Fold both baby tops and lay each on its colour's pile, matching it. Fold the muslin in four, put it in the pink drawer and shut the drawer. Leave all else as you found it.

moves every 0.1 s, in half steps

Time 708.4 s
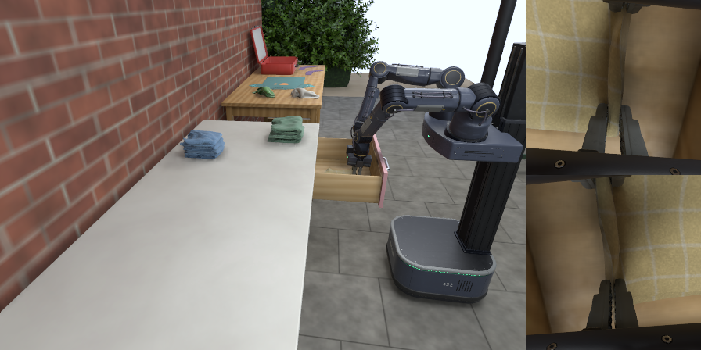C527 R617707661494600499401494516003e648588704 L612707634495600503599506484012e625590581

R508504498 L506504499
R506504499 L506504499
R506502499500500502500 L506502499500498502500
L504500499
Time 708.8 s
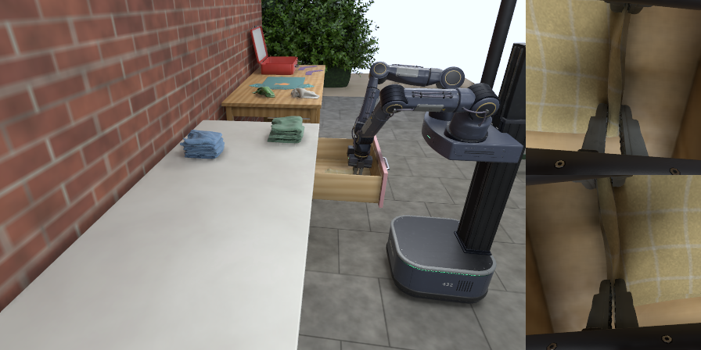C527 R618708661493600499402493516003e647588703 L613708634494600503599507485012e625590582

hold
R502500502 L502500500
hold
hold
R502498500500500500527 L502498500500500500521
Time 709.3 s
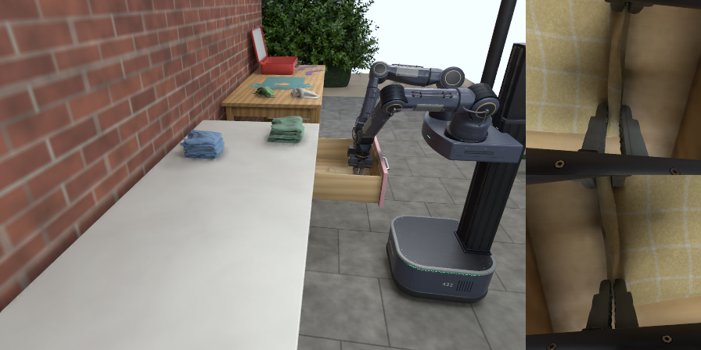C527 R618708661493600499402493516003e647588703 L613708634493600503599507485012e625590582

hold
hold
hold
hold
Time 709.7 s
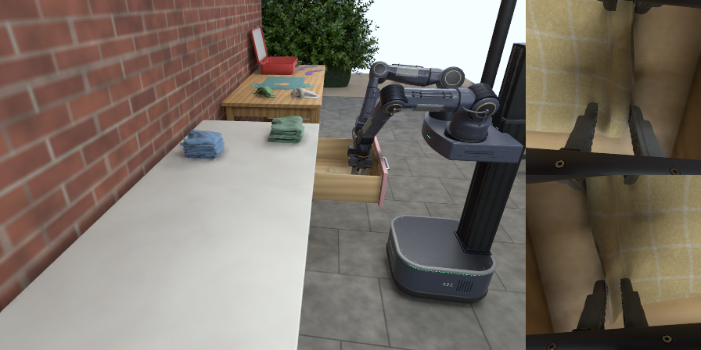C527 R618708661493600499402493516022e647588703 L613708634493600503599507485033e625590582

hold
hold
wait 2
R508498498500500498500 L506496499500502498500
R512496498499500494500 L512494498499502496500
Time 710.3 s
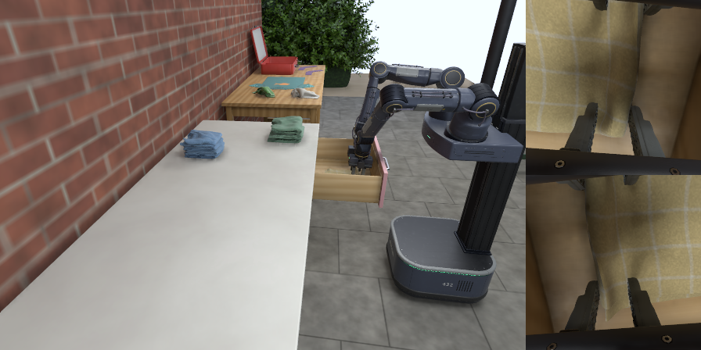C527 R618708661493600499401494516030e647588703 L613708634494600503599506484033e625589582

R514492497 L512492498499500494500
R510490498501500496500 L510490498499500494500
R510488498501500496500 L508490498
R508488498499500496500 L508490498499502496500
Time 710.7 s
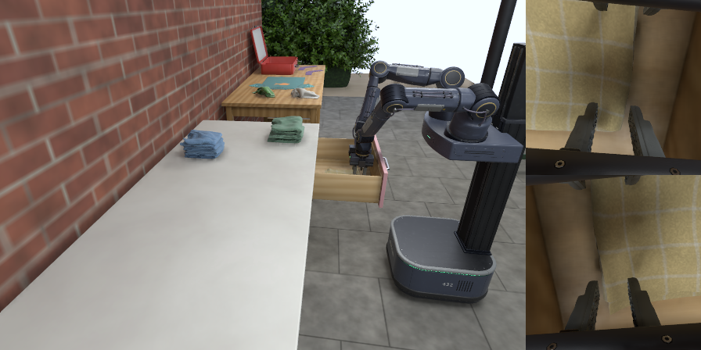C527 R620706660497600499401497516030e648587704 L615706634498600502599503484033e625589581

R508488498499500496500 L508488498
R504488499 L506486499500500498500
R504488499 L504488499
R504488501500500498500 L504488499498500498500
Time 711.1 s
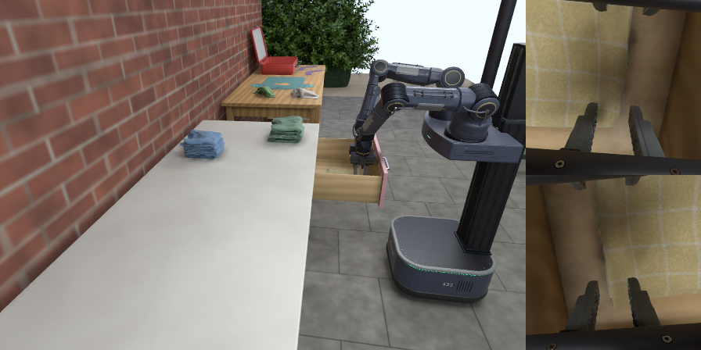C527 R621704660499600499401499516030e648585705 L616704633499600502599501483033e625587580

R504488499 L504488499
R502488500 L502486500
R502486500 L502486500
R502486500 L502488500
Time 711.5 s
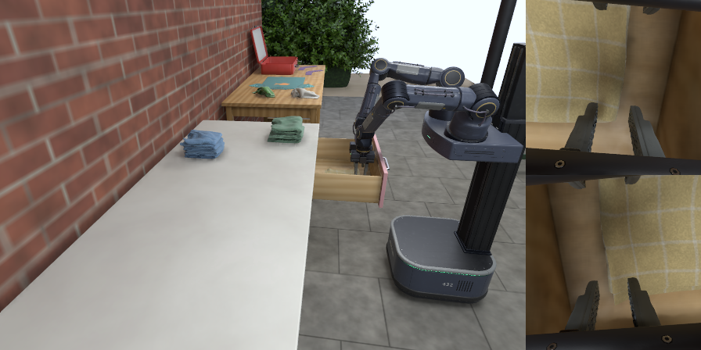C527 R622701660500600499401500516030e649584705 L617701633500600501599500483033e626585580

R502488500 L502488500
R500488500 L502488500
R500488500 L500488500
R500486500 L500486500
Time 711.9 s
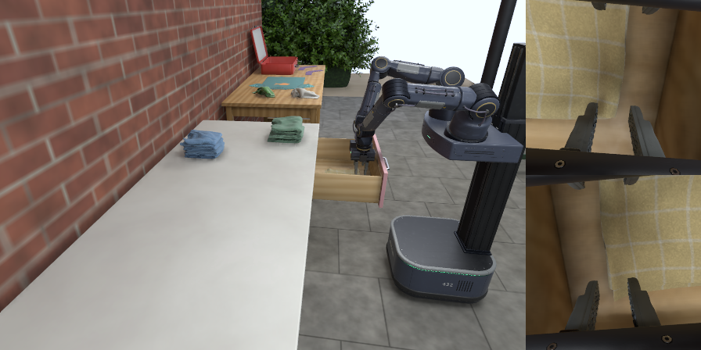C527 R621699660500600498401500516030e649582706 L617699633500600501599500483033e626584579

R502486500 L500486500
R502486500 L500486500
R500488500 L500488500
R500488500 L500488500
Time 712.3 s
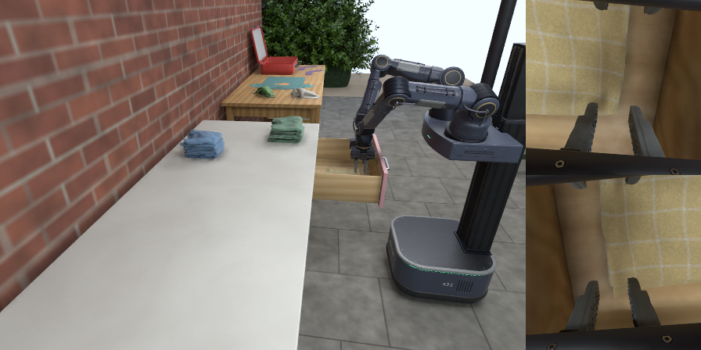C527 R621696660500600499401500516030e649580706 L616696633500600501599500483033e626582579

R500488500 L500488500
R500488500e504498511 L500486500
R500486500 L500486500
R500486500 L500486502
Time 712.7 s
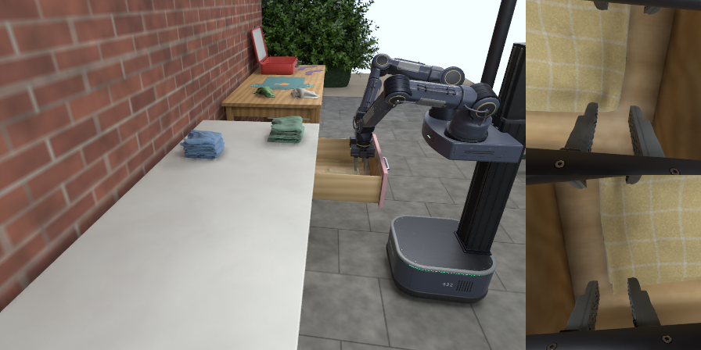C527 R621694660500600498401500516030e650579707 L616694633500600501599500483033e626580578

R498488500 L502488500
R500488500 L500488500e500500490
R500488500 L500488500
R500486500 L500488500
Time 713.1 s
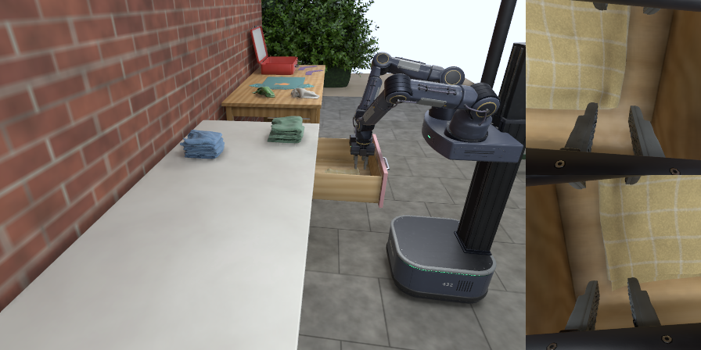C527 R620691660500600499401500516030e651577708 L616691633500600501599500483033e626579577

R500486500500500502500 L500488500
R498488500 L498488500
R498488500 L498486500
R498488500 L498486500500500502500
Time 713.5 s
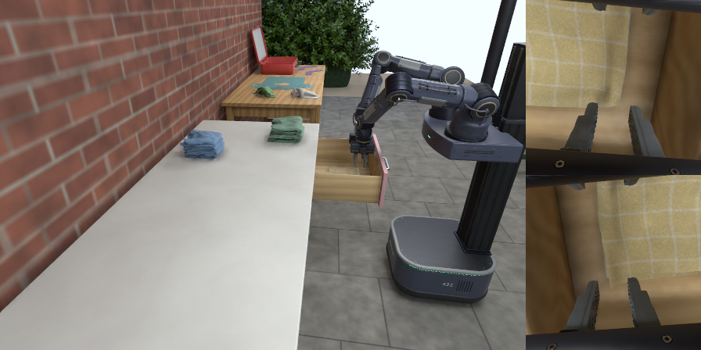C527 R620689660499600499401499516030e651575708 L615689634500600501599500483033e627577576

R500488500 L498488500
R498488500 L498488500
R498488500 L498488500
R498486500 L498488500
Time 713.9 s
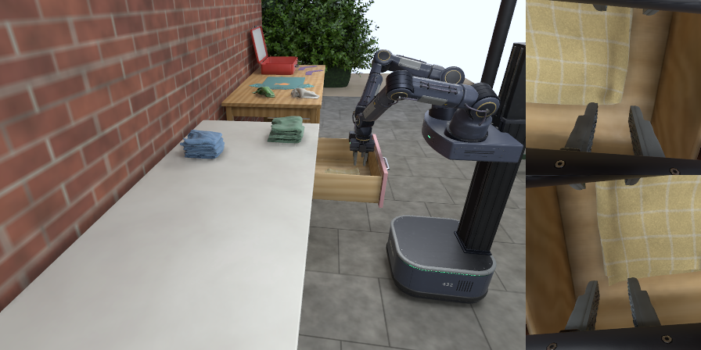C527 R619687660499600499401499516030e652574708 L614687634499600501599501483033e627575576

R498486500 L498488500
R498488500 L498488500
R498488500500500502500 L498488500
R498488500 L498488500
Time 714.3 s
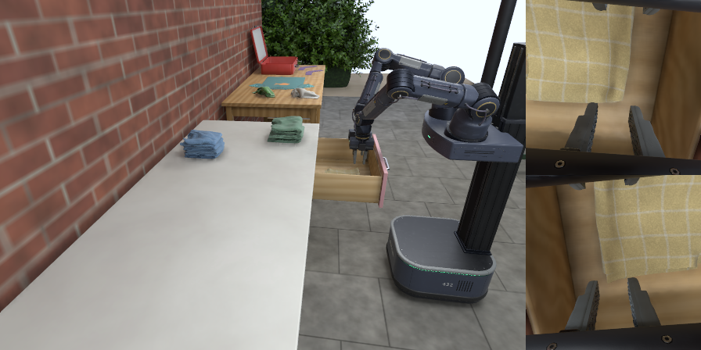C527 R618684661499600499401499516030e652572709 L614684634499600501599501483033e628574575

R498490500 L498488500500500502500
R498490500 L498488500
R498492500
hold
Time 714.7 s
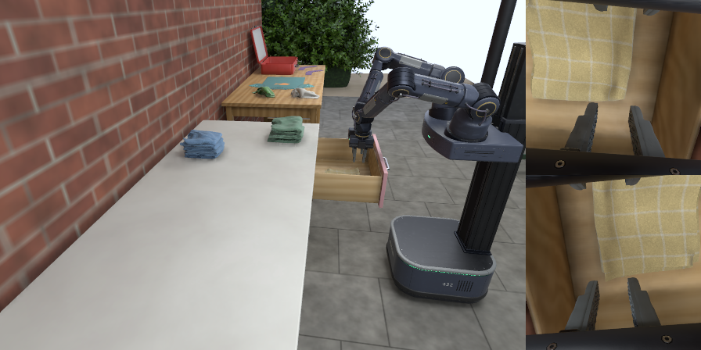C527 R618682661498600499401498516030e652571709 L613682634498600502599502483033e628573575

hold
hold
R502488500500500502495 L502488498500500500527
R504474499 L501474496
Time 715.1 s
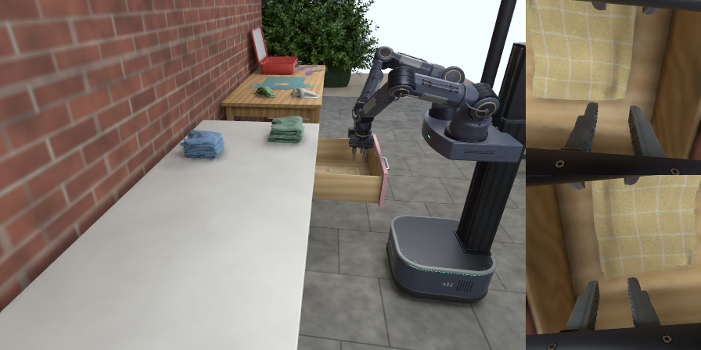C527 R618681661497600499401498516030e653570709 L613681634498600502599502483033e628572575

R504460497500500502500 L500462492
R506454497500500502500 L500454488500498498500
R506454497503500504500 L499452486
R507454497e513472504 L501452484
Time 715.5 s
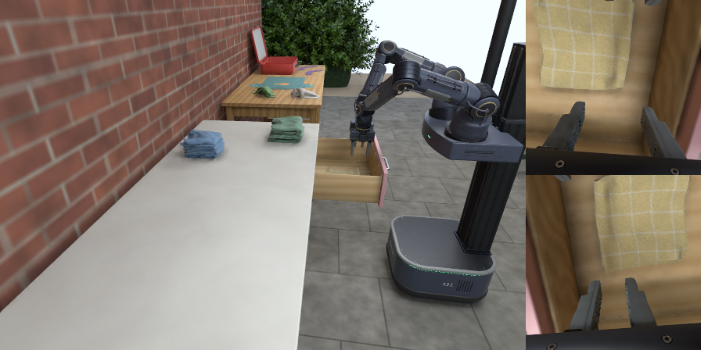C527 R618672660495600500401495516025e655563709 L613671631499600501599501484060e630566571

R509456492501500504500e513474504 L500452480498500500500
R513462491501500504500e512474500 L500454478498500498500
R514470489501500506500e511474494 L499456474
R518476488501502506500e511476492 L498460468
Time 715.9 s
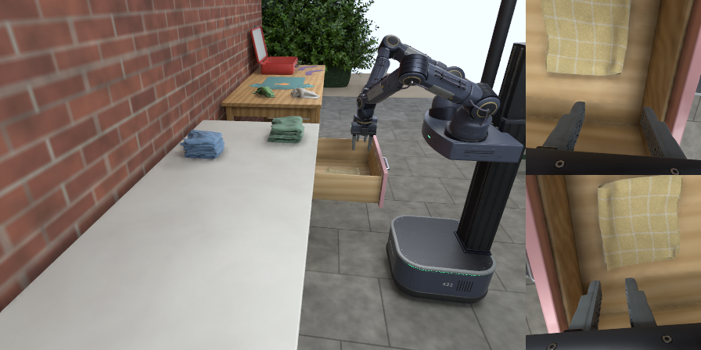C527 R621664658492600501402492516025e658557709 L612662626500600501599500484060e634559566

R526482487502502508500e510476490 L497462466
R533484483502500508500 L499466464
R539486480502500508500 L501470461
R543488479502500508500 L500474459e517486464
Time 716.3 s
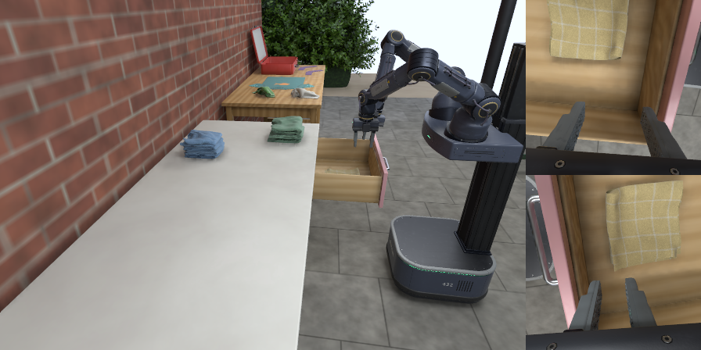C527 R628661654486599502402486517025e661551706 L612655618500600501599500484060e638554559

R545490479502500508500 L502476457e517488464
R545492479502500508500 L500478457
R545494479502502508500 L502478459
R545496479502502508500 L502478459
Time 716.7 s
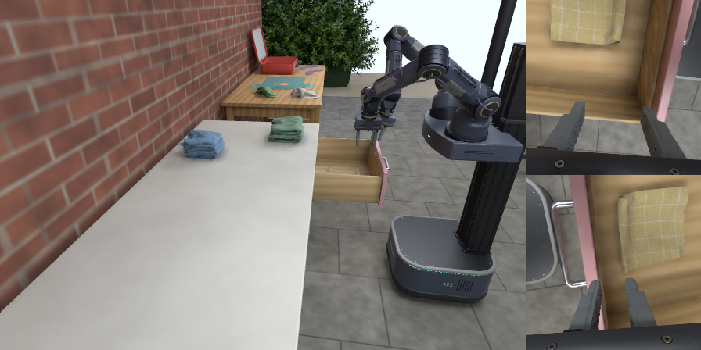C527 R637660650480598503404480517025e662545701 L612651609500600501599500484060e643551551

R545502479502500508500 L504478458
R545506481502500508500 L506480458
R545510481502500508500 L506480458
R545514481502500508500e486510468 L506482460
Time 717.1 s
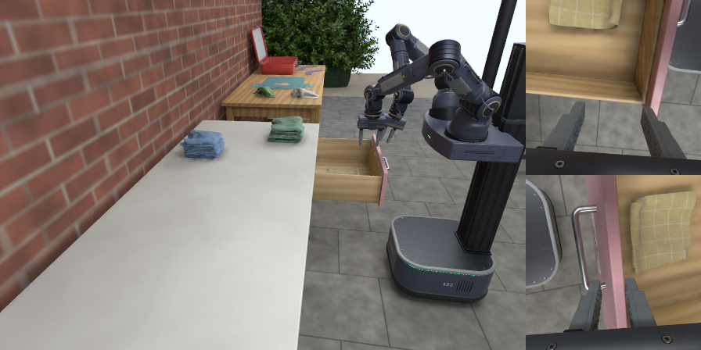C527 R646661646474597504405474517025e662543693 L613646600500600501599500484060e649546545

R541518482502500508500 L508484460
R537522483500500510500 L511484461
R528532484500502510500 L511484461
R518540486502502508500 L512488465
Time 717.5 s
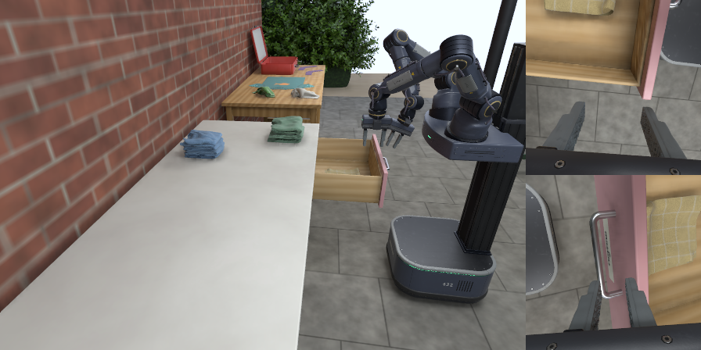C527 R653666642469595505407468517025e657549685 L614644592500600501599500484060e655543540

R511546492503500506500 L509492472
R507546495501500504500 L506492478
R504544497501500504500 L508494486
R502538500 L506496491
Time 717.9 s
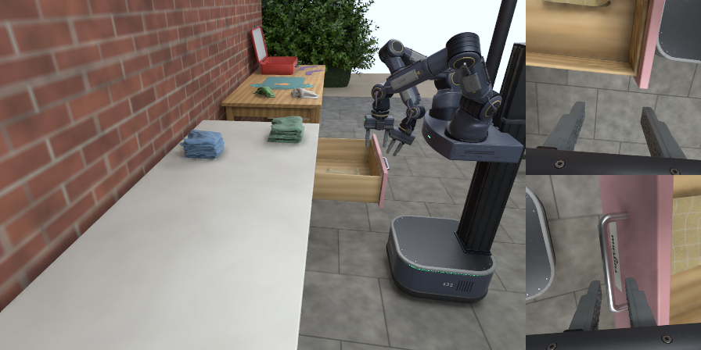C527 R654677641465594506408465517025e651559679 L616642587500600501599500484060e659541538

R502526500
R502518500 L504498497
R502510502
hold
